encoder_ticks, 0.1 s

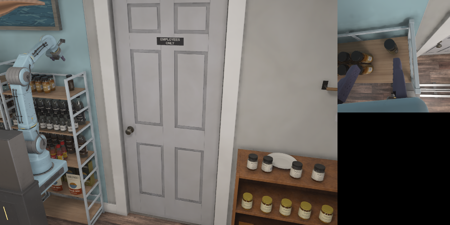R joints -8 -5 -4 77 -19 74 157, 494 32 615, 72 8 -69, 11 -99 0, 66. Torso joints 535. Base. Camera -1079 -1155 968, 89 25 -38, 27 -96 -1
1960,1990,2004,2919,1833,2885,3830,66,535,0,0,2048

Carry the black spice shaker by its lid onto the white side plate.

1962,1990,2004,2983,1862,2806,3853,66,535,0,0,2048
